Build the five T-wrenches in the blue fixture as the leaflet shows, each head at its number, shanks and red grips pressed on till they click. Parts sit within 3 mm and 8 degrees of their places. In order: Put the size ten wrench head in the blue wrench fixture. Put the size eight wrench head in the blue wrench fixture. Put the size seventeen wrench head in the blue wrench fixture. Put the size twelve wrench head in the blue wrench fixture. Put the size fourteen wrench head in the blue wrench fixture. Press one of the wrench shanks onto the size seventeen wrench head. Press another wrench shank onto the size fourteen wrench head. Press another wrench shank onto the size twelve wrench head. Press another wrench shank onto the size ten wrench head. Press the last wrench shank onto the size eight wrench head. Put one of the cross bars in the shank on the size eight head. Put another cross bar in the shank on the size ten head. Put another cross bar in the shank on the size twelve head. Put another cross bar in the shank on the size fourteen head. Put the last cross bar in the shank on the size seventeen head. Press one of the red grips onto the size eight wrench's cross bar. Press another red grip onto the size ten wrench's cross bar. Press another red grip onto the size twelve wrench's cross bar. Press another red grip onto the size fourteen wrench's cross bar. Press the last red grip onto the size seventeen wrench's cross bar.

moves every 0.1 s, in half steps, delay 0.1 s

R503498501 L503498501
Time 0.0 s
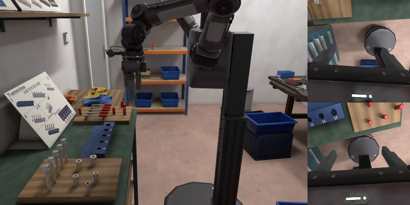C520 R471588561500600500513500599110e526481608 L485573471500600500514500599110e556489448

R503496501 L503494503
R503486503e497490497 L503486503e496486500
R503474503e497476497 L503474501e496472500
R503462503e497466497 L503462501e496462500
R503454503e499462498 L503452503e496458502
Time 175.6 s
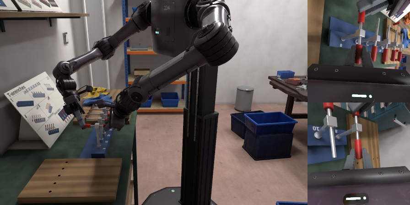C520 R430611478544564437501429429015e439546583 L452611481447570549499442582015e544520415

R514498498 L494496496
R503498497 L505496497
R494500501 L511498499
R488500503 L514498502
R487498506 L514498502
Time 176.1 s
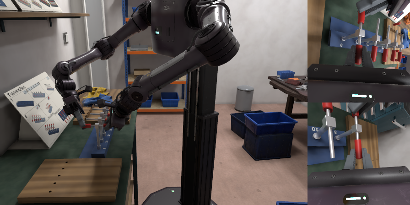C520 R430611477547562438500429430015e438545580 L453611480446570548499443582015e545520415

hold
hold
L516500501
L514500502
R492496506500500509500 L507504501499502507500
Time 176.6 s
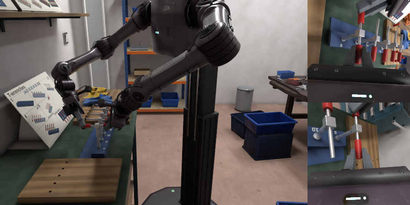C520 R430611477548562438500429430015e438545580 L453611480446569547499443582015e545521415

R498494505500500513512 L499504503500502513512
R502494504500500509500 L501502502501500511500
hold
hold
R501498502500500500500
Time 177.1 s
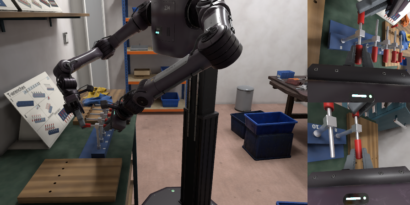C520 R430610478543565437505429430027e438545582 L452611480441565547503443582027e547522415

hold
hold
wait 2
R491480519 L516478491
R479466540 L530458484
R475468566498498510500 L535452510e528470489
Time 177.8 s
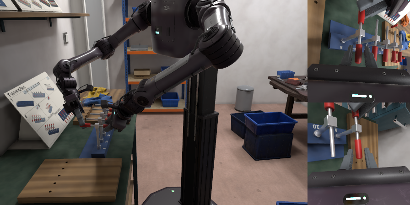C520 R428608480543565437505429430027e437543586 L454608479441565547502443582027e552519414

R479478589498498519500 L532460545498502501500
R481490603497498523500 L518484564
R480498606496496526500 L507512567
R481502603496496526500 L497524546
R482502601498498525500 L493522519
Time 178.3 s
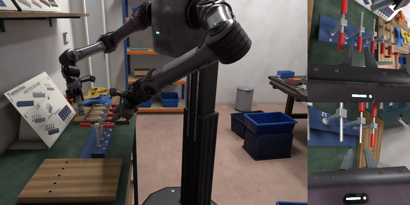C520 R422604506531571437521430432027e441538614 L460604492441566548504443582027e549521415

R487502601498498525500 L497514503
R487500601497498528500
R488500603497498528500 L504498500
R490500603495498528500
R504504599495496533500
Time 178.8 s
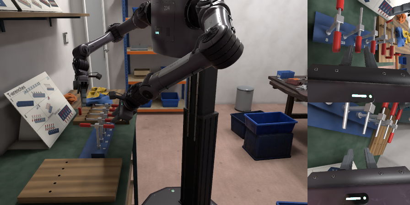C520 R417605534513575435539436434027e451521637 L459607492441566547503443582027e548522415

R519508595497496537500
R542512582496496539500
R560514569496496544500
R573516559494498545500
R578516550493498543500
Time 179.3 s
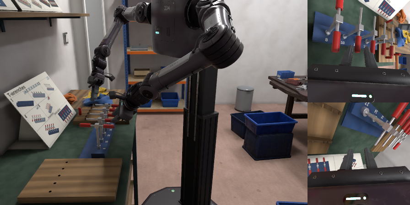C520 R427608558488573433563453438027e458496646 L458607493441566547503443582027e548522415

R581516547494498545500
R583518546494498545500
R583518546495496542500
R583518546496496544500
R583524546494498545500
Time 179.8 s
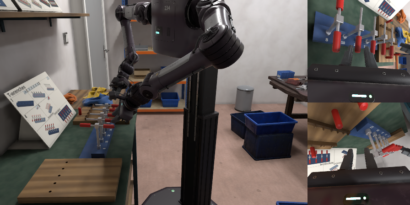C520 R449613572463560429579480442027e460506648 L458607492441566547503443582027e548522415

R578530541494498540500
R556544527497498528500
R532556512498498514500
R512546501499500507500
R504530498
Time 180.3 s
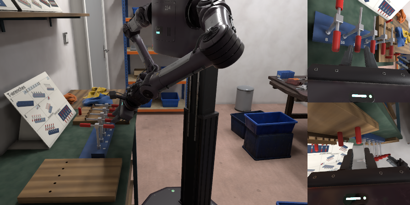C520 R464624580450546426583500444027e471527648 L459607493441566547503444582027e547522415

R502514499
hold
hold
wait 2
R502500499 L504500498
R501500497 L503500497
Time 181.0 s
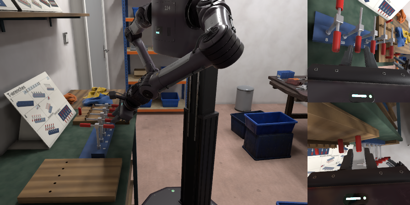C520 R464627580450546427583500444027e472529647 L458607492441566547503443582027e548522415

hold
hold
hold
R492510484 L489510509502502499500
R481518469498500501500 L477522517502504499500
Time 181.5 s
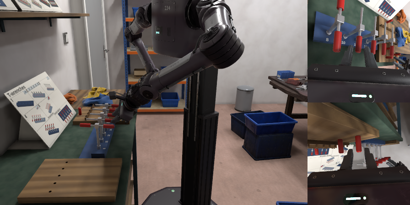C520 R463628578450546427583500444027e472530647 L457608493442565548504443582027e546523416

R480516470 L477522517
R484512479 L483516512500502500500
R495506489
hold
L504498500
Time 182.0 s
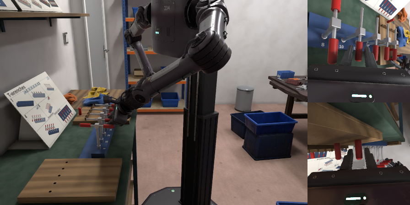C520 R459631573450545426583500444027e472533645 L453612495443566549505443582027e541526418

R503498501500500500473 L503498501500500500473
hold
hold
hold
hold
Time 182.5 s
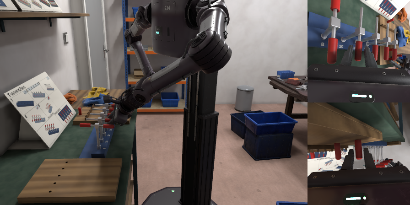C520 R459631573450545426583500444015e472533645 L453612496443566549505443582016e541526418

R504498498
hold
hold
hold
R502472499
R497444499499500498500 L504498498499500498500
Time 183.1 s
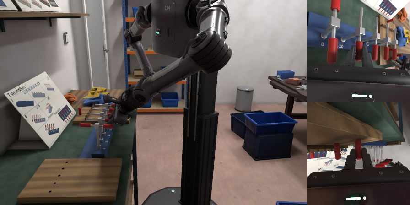C520 R459629573450545426583500444015e471531646 L453612496443566549505443582015e541526418

R481432491500500487500 L504498498501498497500
R460432481502500475500 L503498501501498497500
R443450471503502463500 L503498501501500497500
R433472465502504457500 L504496498500500496500
R430484464503502454500 L504496498
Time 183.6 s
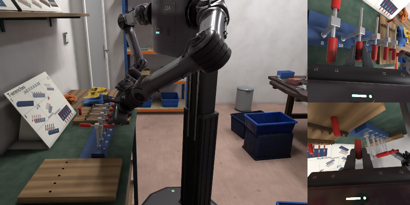C520 R447615567462558428579479442015e460507647 L453611496445567549502442582015e540526418

R430484464505502454500 L504498500499498498500
R431482466505502454500 L505498502499498498500
R432482467505504454500 L505496502500498496500
R431484466507504453500
R435484459507502453500 L502498499499500498500e491492500
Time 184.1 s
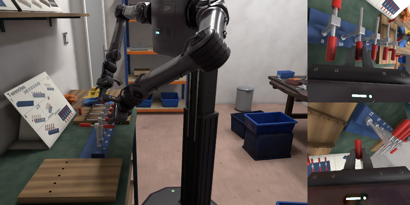C520 R426610557489572432561450438015e458501646 L454611496446569548499443582015e540525418

R446486445507504453500 L502498499
R458488431506504455500
R475492417507504457500e456606437
R491496403505502458500e448598416
R503500395505502463500
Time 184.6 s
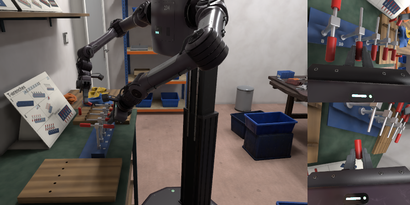C520 R415608536519573435533433434015e449526633 L454611496447570548499443582015e539524418

R511502394506502464500
R511502396505502467500 L504498500
R510502397503502468500
R509502404504502470500
R508500413504502474500
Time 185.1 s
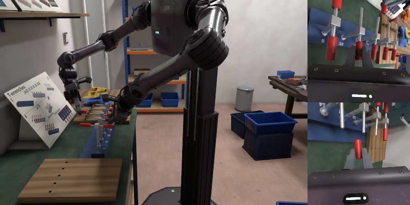C520 R417609507541566437508428431015e438539603 L454611496447570548499443582015e539524417

R509502430503502483500
R513506446502502490500
R512508464500500496500
R510506478
R507502490
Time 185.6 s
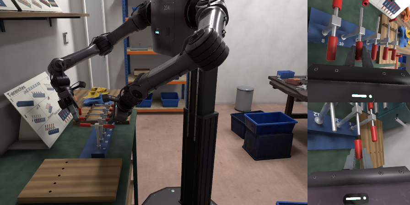C520 R419611493547563438501429429015e435541587 L454611496447570548499443582015e539524417

hold
hold
R501498502
hold
hold
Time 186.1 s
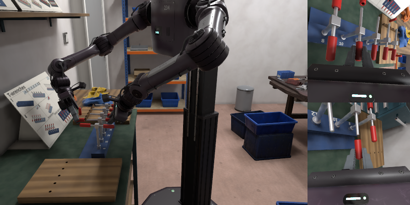C520 R419611493547563438501429429015e436541587 L454611496447570548499443582015e539524417

hold
hold
R503496503
hold
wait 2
R513498499500502500500
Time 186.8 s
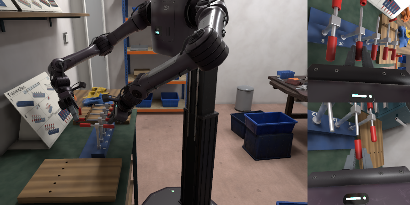C520 R420611493547563438501429429015e436541587 L454611496447570548499443582015e539524417

R521498497
R522500501
R523498503
R528498503
R534498502 L501498502
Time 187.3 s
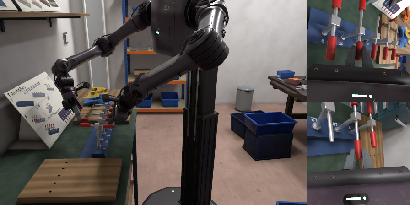C520 R425611493546563437501429429015e438543592 L454611496447570548499443582015e539524417

R534498502 L496498502
R529498502 L493498503
R521498502 L486498502
R524498500 L478496501
R525498497 L478496499
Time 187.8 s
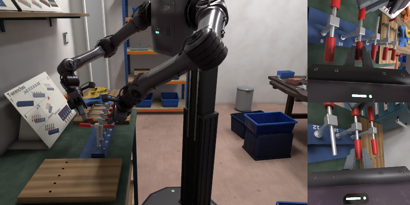C520 R429611493544564437501429429015e439545596 L453611497448570549499443582015e538524418

hold
R520500495 L488494497
R512500497 L497494497
R504500498 L502496499
R498500501499500498500 L505496497
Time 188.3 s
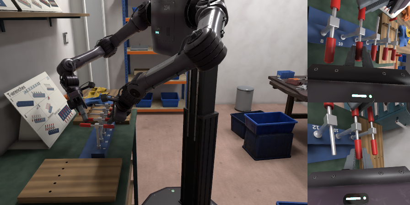C520 R429611493546563437501429430015e439545595 L453611496448570548499443582015e538524418

R498498501 L506496499
L507498501501500502500
hold
hold
R507498501500502500500 L512498501500502500500
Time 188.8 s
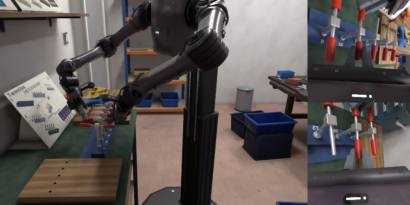C520 R429611493546562437500429430015e439545595 L453611496446570548499443582015e539525418

R514498502 L513500500
R501498502498502501500 L500498500500502500500
R487498501 L487498501
R494498501 L492498502
R506498499 L504500500501500502500
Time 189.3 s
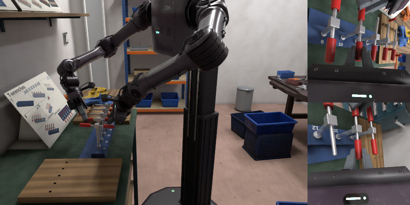C520 R429611493546562436499429430015e439545595 L453611496447570549500443582015e538525418

R511496499501500506500 L509502500502500508500
R509492500501498511512 L505502502501498511513
R504494500500498509500 L503500503500498509500
hold
hold
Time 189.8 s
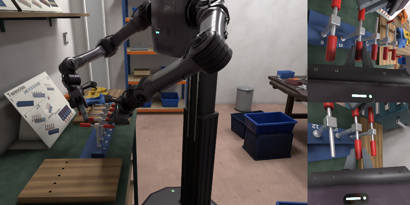C520 R430610493542565437505429430021e440545597 L454612496442566548502442582015e541526418

hold
R503498501
hold
hold
L503500501
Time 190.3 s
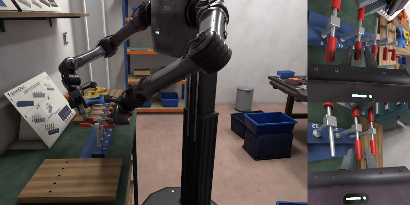C520 R430610493542565437504429430027e440545597 L454611496442566548503442582028e541526418

hold
hold
R491480519 L517478488
R480464542499500503500 L531458481e531466481
R475468571497498512500 L533452509
R476484592497496523500 L525460544
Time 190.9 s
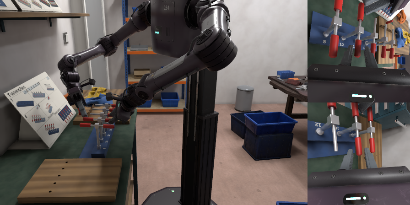C520 R426606499541565436506428430027e440541606 L457606494442566548502443582028e546522415

R476492606496496530500 L511484563498498501500
R477498608494496536500 L501512565499498503500
R478502605494494536500 L494522545
R479500602494494536500 L495522518
R479502602495496537500 L499514503
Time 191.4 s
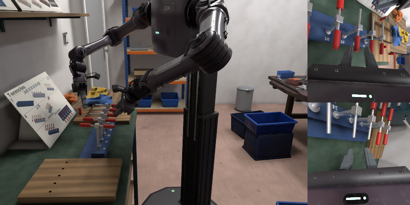C520 R419605528522572435531431434027e448528632 L458606508441566547502443582028e540528419

R478502600496496539500
R476506597495494542500
R473512589494494545500
R472516577492494545500
R468518565493494547500
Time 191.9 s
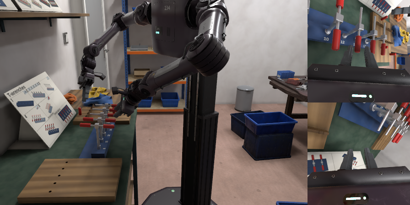C520 R411607554496573431560447440027e456507645 L459607508441566547502443582028e540528419

R469518558493494547500
R471518557493494547500
R473518556493494547500
R472518555493494547500
R472520555493496547500
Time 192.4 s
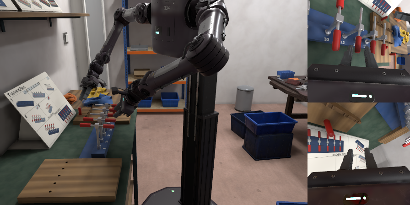C520 R402613571471560426581475448027e458506646 L458607508441566547502443582028e540528419

R474526554495496546500
R483544539496496535500
R490558522496498520500
R497550508498500510500
R500530500
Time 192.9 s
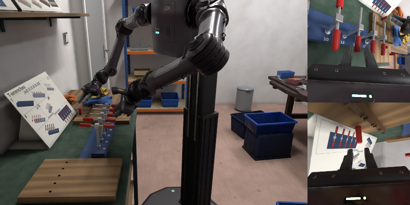C520 R397625582457545422587499451027e461524644 L458607508441566547502443582028e540528419

R502512499
hold
hold
hold
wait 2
R501498497
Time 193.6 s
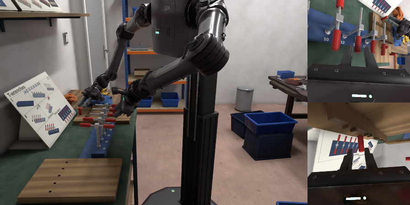C520 R397627582456545422587500451027e461526643 L458607508441566547502443582028e540528419

hold
hold
hold
R501506482 L490512507500502500500
R498516466 L478522514500504500500
R494516468 L478522514e465512516
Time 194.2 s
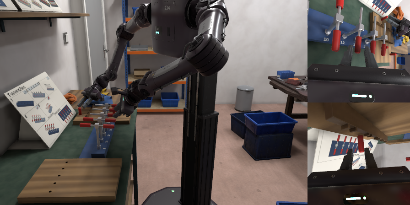C520 R396629579456545422587500451027e461529642 L457609509442566548503443582028e537530420

R494510478 L484516509500502500500
R498504490 L495506504
R503500497 L503500501
hold
R504496500500500500473 L504498500501500502473
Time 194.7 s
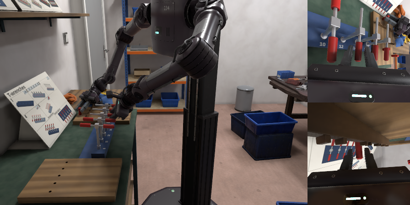C520 R395631575456545422587500451027e461531640 L453612511443566549504443582028e533531422

R502498499
L502500499
hold
hold
hold
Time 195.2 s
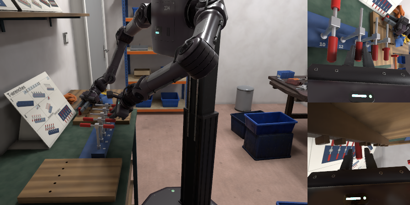C520 R395631575456545422587500451016e461531640 L453612511442565549505443582015e534531422

hold
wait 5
L504500498
hold
hold
R502470499 L504498498499500498500
